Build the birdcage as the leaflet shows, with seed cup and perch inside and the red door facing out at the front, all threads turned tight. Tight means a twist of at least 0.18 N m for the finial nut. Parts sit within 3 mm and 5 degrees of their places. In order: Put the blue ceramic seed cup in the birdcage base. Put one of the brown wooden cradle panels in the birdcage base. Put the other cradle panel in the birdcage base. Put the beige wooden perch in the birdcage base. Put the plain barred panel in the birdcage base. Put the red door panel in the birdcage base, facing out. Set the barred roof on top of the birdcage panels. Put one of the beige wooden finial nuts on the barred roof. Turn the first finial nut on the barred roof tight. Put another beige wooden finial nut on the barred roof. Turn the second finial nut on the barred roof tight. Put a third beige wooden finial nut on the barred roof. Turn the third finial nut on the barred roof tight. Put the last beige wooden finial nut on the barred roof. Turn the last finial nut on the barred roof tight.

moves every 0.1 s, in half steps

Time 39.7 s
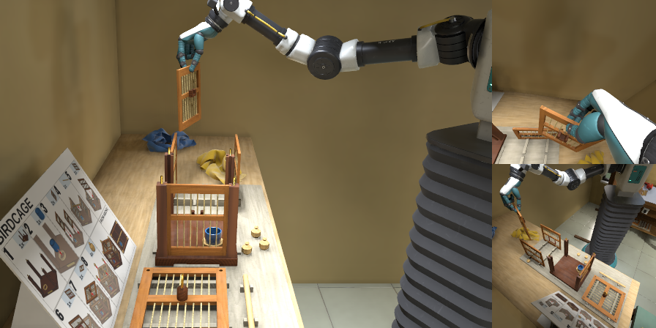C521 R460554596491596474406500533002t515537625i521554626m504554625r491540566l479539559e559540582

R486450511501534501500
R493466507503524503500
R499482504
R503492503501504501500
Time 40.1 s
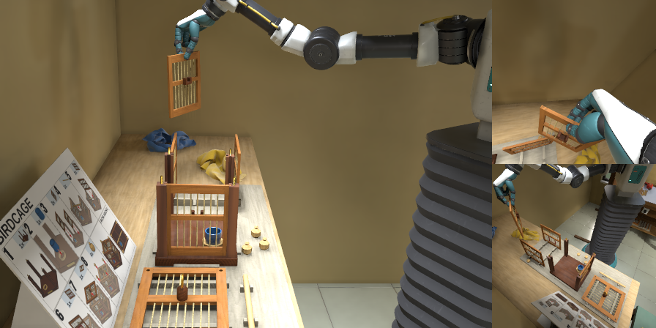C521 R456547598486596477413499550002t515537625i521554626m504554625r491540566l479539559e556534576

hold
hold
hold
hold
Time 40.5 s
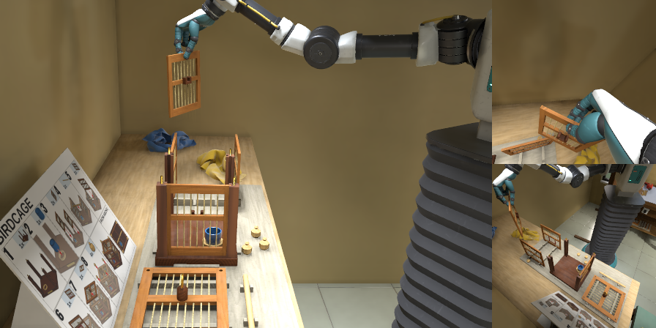C521 R456547599486596477413499550002t515537625i521554626m504554625r491540566l479539559e555533575

hold
R509498497
hold
hold
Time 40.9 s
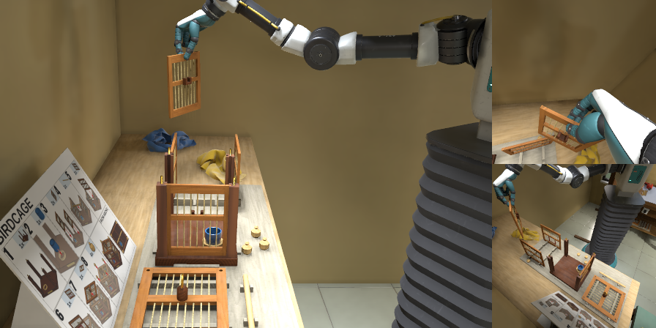C521 R456547598486596477413499550002t515537625i521554626m504554625r491540566l479539559e556534576

hold
B502503500
B506511500
B513522500
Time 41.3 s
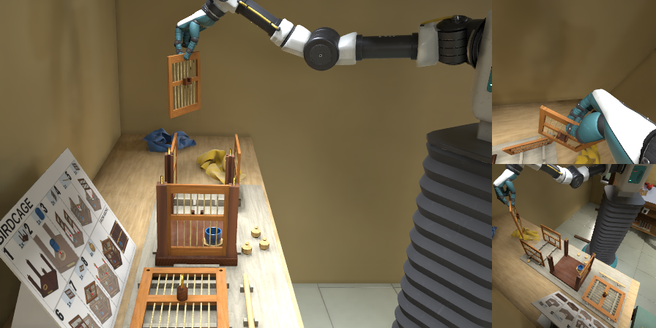C521 R457548598486596477413499550002t515537625i521554626m504554625r491540566l479539559e556534574

B520533500
B525543501
B529551501
R506498494 B533556501
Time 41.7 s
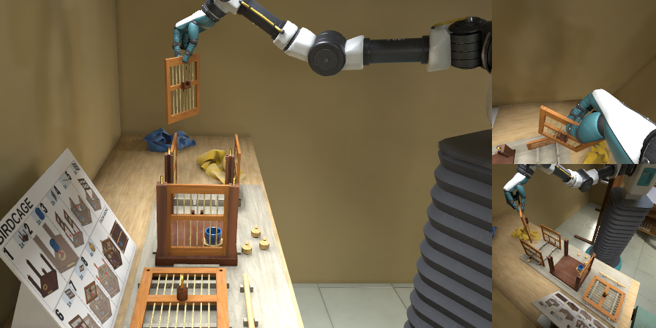C521 R458547577486596477413499550002t515537625i521554626m504554625r491540566l479539559e557535554

R507498499500502500500 B534556500
B532554500
B529550500
R504498507 B526544501
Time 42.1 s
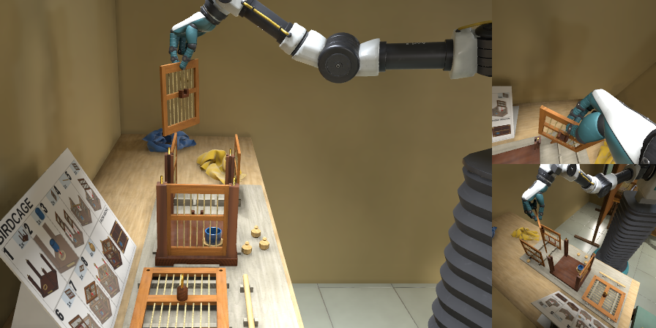C521 R460547550486596477414499550002t515537625i521554626m504554625r491540566l479539559e559535528

B521536501
B514524500
B507512500
hold
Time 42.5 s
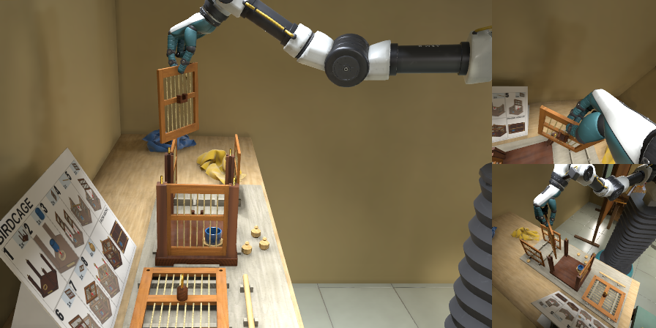C521 R461547536486596477414499550002t515537625i521554626m504554625r491540566l479539559e560534516

hold
hold
hold
hold
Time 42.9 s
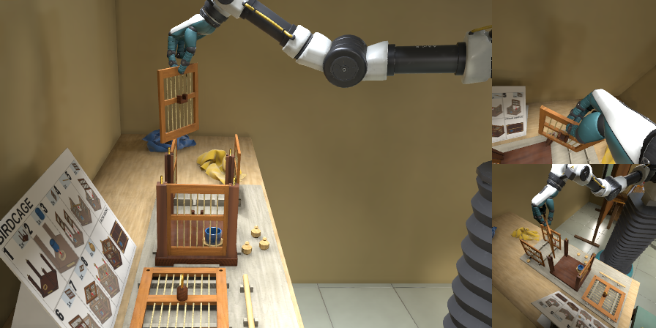C521 R461548539486596477414499550002t515537625i521554626m504554625r491540566l479539559e560534515

hold
hold
hold
hold
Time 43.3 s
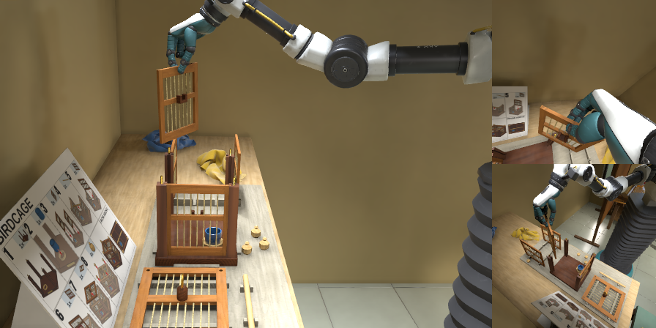C521 R461547537486596477414499550002t515537625i521554626m504554625r491540566l479539559e560535515

hold
R508494500500512500500
R511490500500524500500
R516490502500536503500
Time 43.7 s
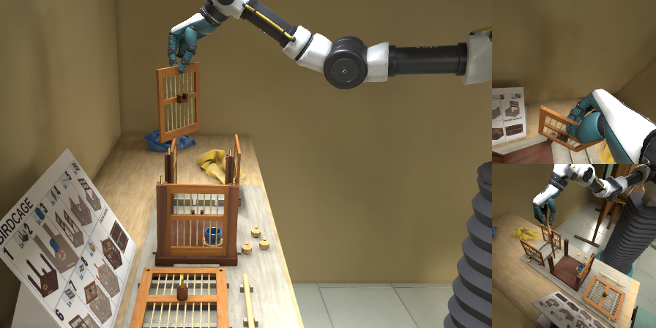C521 R461547538484596478418499557002t515537625i521554626m504554625r491540566l479539559e560536515

R520490503500544503500
R524492505499550501500
R528492503499550501500
R534496503501550501500
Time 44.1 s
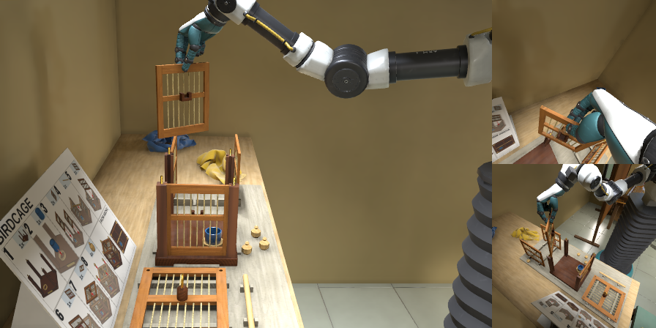C521 R465546539476596484440499580002t515537625i521554626m504554625r491540566l479539559e561540513

R538500502501550501500
R541506499500550500500
R541508499500548500500
R537510498500542500500
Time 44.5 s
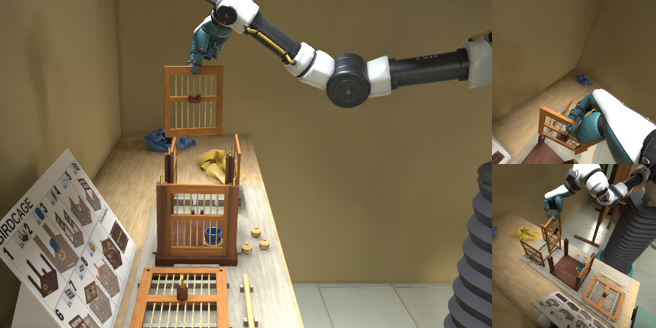C521 R472547540471596494472498596002t515537625i521554626m504554625r491540566l479539559e561545511

R531512498500536500500
R523522497500524500500
R514528500500512500500
R508522500
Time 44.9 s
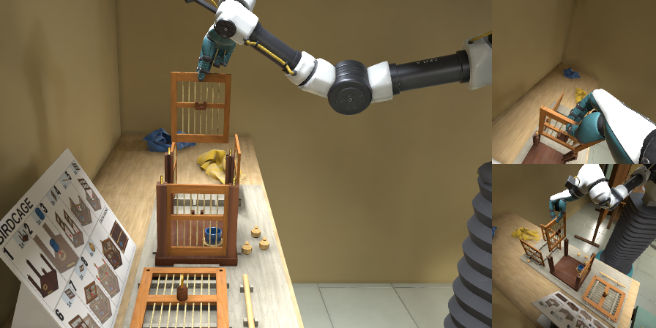C521 R476552540470595499490497599002t515537625i521554626m504554625r491540566l479539559e562549510

R504506501500502500500
hold
hold
hold
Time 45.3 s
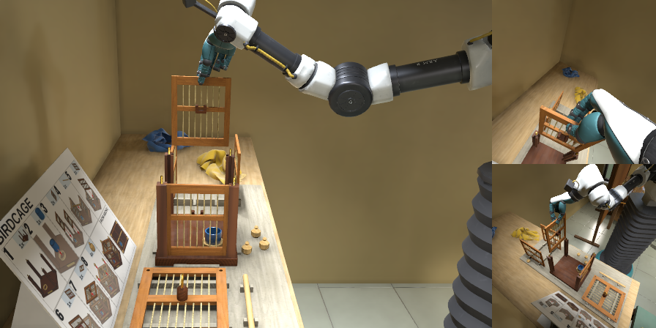C521 R476554540470595499490498600002t515537625i521554626m504554625r491540566l479539559e562549510

hold
hold
hold
R503494500
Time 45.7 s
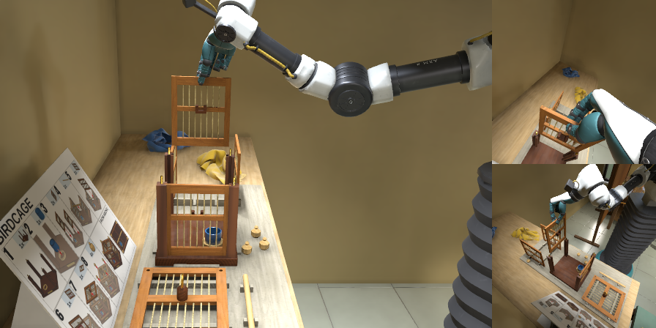C521 R476554540470595499490498600002t515537625i521554626m504554625r491540566l479539559e562549510

hold
hold
hold
R504502496
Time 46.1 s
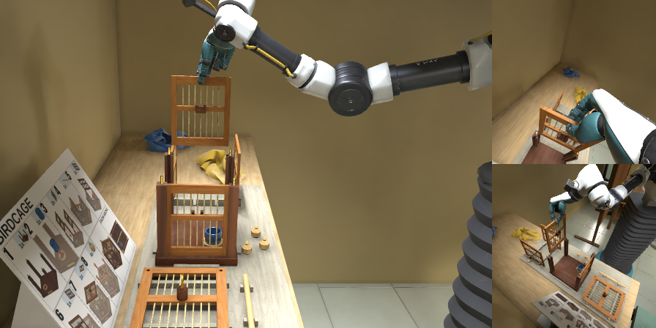C521 R475553540470595499490498600002t515537625i521554626m504554625r491540566l479539559e562549510

R506508494501500501500
R506520494
R504524499
R503518500
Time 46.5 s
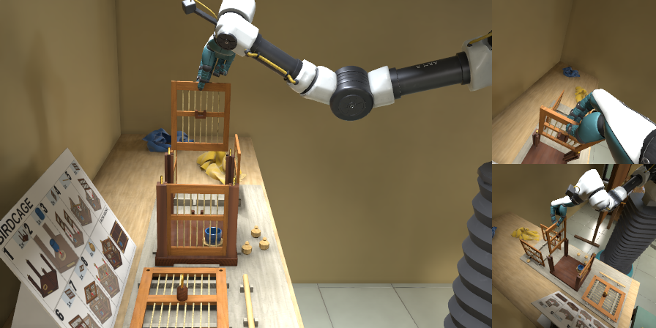C521 R475558539470595500490497599002t515537625i521554626m504554625r491540566l479539559e564552511

hold
hold
hold
R506500497
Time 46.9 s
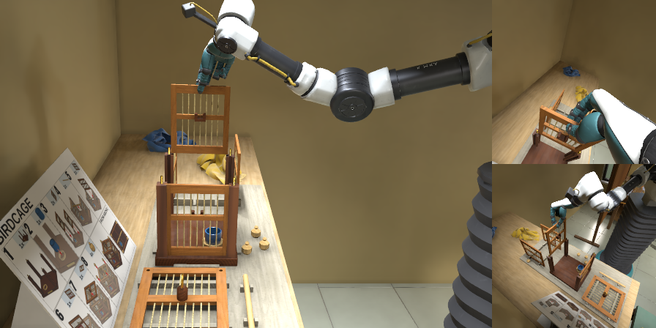C521 R475559539470595500490497599002t515537625i521554626m504554625r491540566l479539559e564553511

R506504497
R506508500
R504508501499500501500
hold
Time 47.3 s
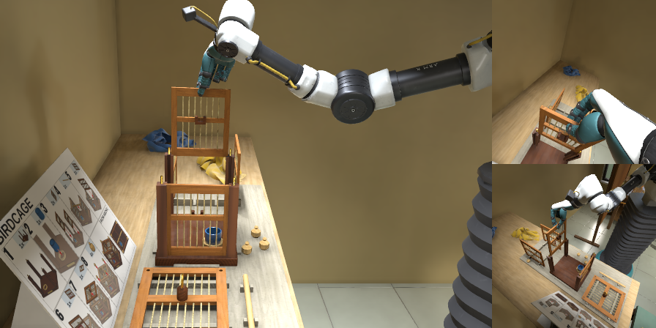C521 R476561539469595500490497599002t515537625i521554626m504554625r491540566l479539559e565554512

R504500499
hold
hold
R504522499
R504554499
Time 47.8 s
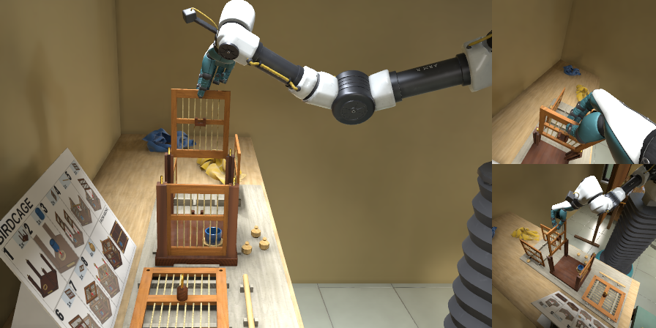C521 R476563539469595499490497599002t515537625i521554626m504554625r491540566l479539559e565555512

R503584500
R503594500
R504602499
R504602499
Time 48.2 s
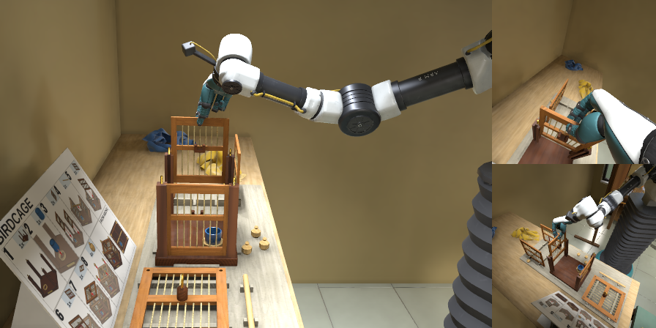C521 R475582539469595500490497600002t515537625i521554626m504554625r491540566l479539559e570563515

R504602499
R504594499
R504572499
R504546499
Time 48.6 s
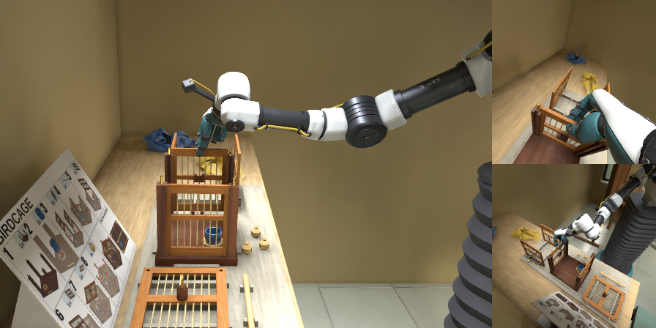C521 R475602539469595499490498600002t515537625i521554626m504554625r491540566l479539559e574569514

R506520500
hold
R504496499
hold
hold
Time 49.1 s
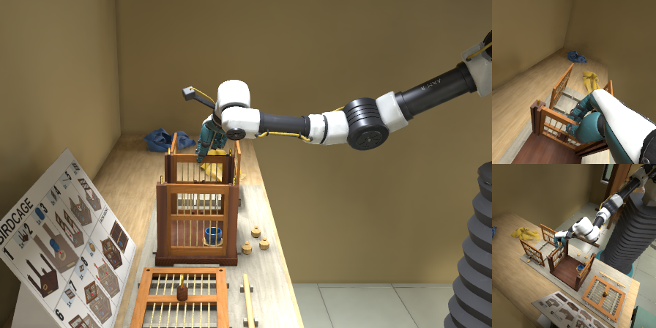C521 R476605539469595499490497600002t515537625i521554626m504554624r491540566l479539559e574570514

R503496500500498500500t499502500i500501500m500500501
Rt501500500i500499500m500499500
R504496499501498501500t500498500i500502500m500502500
R504492499503498500500t500496499i499503499m500504499
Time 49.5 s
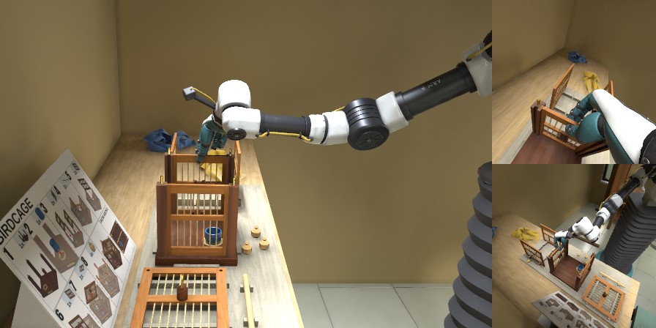C521 R476605539469595500489497599006t515534625i521556626m504555625r491540566l479539559e575570514

R503474497t500491499i500512499m500511499
R504452490501498499500t500490499i501514499m501511500
R509440472506486497500t500494500i502509500m501508501
R513446451511474494500i502503500m501504501
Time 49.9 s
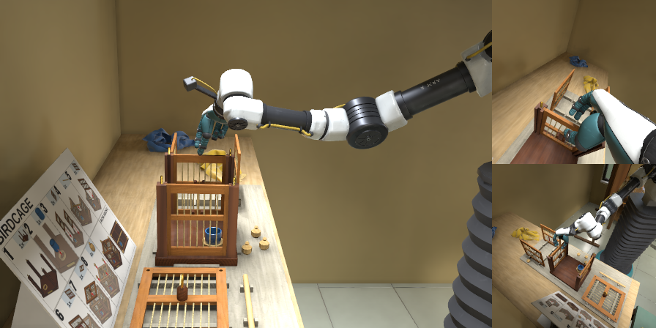C521 R476596536471596501483494598027t515525624i522568625m505567625r491540566l479539559e574570515

R519460422514464492500
R524472398514460492500m501501500
R528482386513456493500i501500500
R531492383513458493500
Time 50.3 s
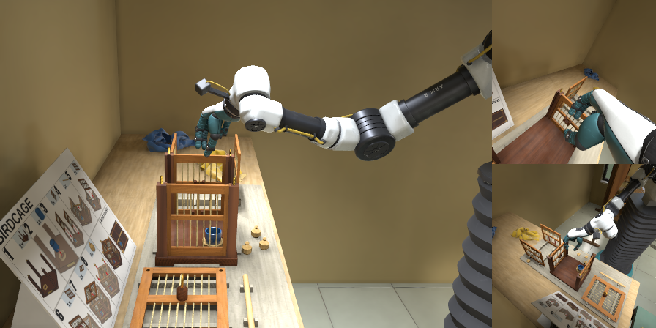C521 R481592516475597503456486588028t515525624i523568625m506568625r491540566l479539559e578576511

R534500386511458494500
R535504384511458494500
R538512387510458496500
R538520390509460494500
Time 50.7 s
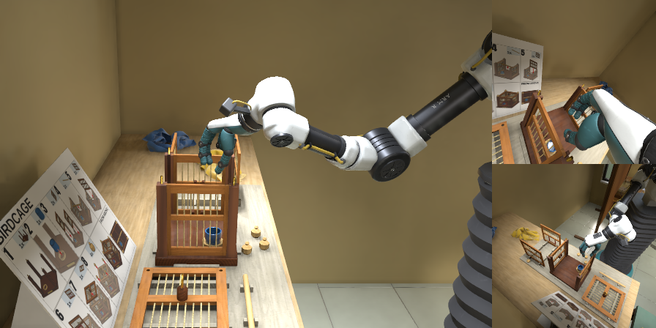C521 R488594493478597504432482571028t515525624i524568625m506568625r491540566l479539559e584584501

R539532394507460496500
R542544397507460496500
R544558407506460497500
R543570416506460497500
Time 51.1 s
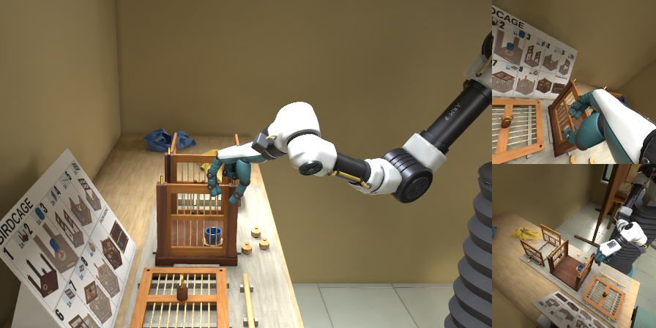C521 R496604473480598503414481548028t515525624i524568625m506568625r491540566l479539559e593592491

R542578426506460497500
R543584430504460496500
R542588437503460497500
R542592440503460497500
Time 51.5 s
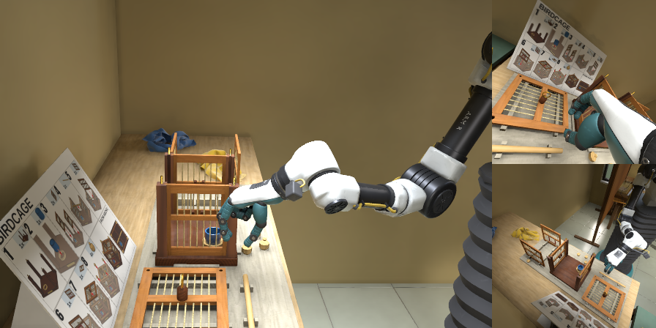C521 R504622459482598501404482521028t515525624i524568625m506568625r491540566l479539559e606599487

R537598447504458499500
R534596455503460500500
R527582468503466500500
R519560479501474499500
